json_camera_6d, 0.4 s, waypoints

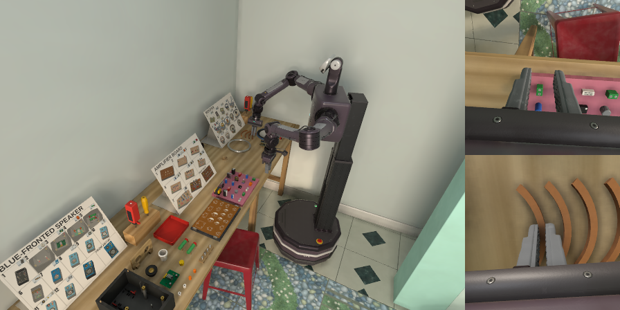R 166 -168 2277, -14 92 37, -90 -27 35, 7. L 212 88 1709, -2 82 57, -46 50 -74, 26. Base. Camera 1964, 3 -82 -57
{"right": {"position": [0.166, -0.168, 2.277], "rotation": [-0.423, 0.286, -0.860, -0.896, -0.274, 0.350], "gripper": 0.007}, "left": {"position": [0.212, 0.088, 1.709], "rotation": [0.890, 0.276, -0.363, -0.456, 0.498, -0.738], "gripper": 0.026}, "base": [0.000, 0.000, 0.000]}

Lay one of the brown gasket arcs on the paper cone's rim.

{"right": {"position": [0.181, -0.236, 2.189], "rotation": [-0.432, 0.281, -0.857, -0.892, -0.273, 0.360], "gripper": 0.000}, "left": {"position": [0.212, 0.088, 1.709], "rotation": [0.890, 0.277, -0.363, -0.456, 0.498, -0.738], "gripper": 0.026}, "base": [0.000, 0.000, 0.000]}
